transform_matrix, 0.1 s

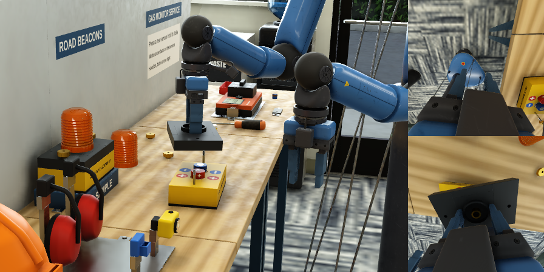R 505 -63 1011, 1 0 -100, -23 -97 -1, 61. L 379 264 972, -1 0 -100, 71 -71 0, 43. Base. Camera 1061 1412 1426, -35 -90 -27, -93 36 3
right matrix: 0.974 -0.226 0.013 0.505 -0.226 -0.974 0.005 -0.063 0.012 -0.007 -1.000 1.011; gripper: 0.061
left matrix: 0.709 0.705 -0.006 0.379 0.705 -0.709 -0.001 0.264 -0.005 -0.004 -1.000 0.972; gripper: 0.043
base: 0.000 0.000 0.000

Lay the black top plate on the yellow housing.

right matrix: 0.903 -0.429 0.001 0.526 -0.429 -0.903 0.001 -0.041 0.000 -0.002 -1.000 1.011; gripper: 0.053
left matrix: 0.709 0.705 -0.005 0.379 0.705 -0.709 -0.002 0.264 -0.005 -0.002 -1.000 0.972
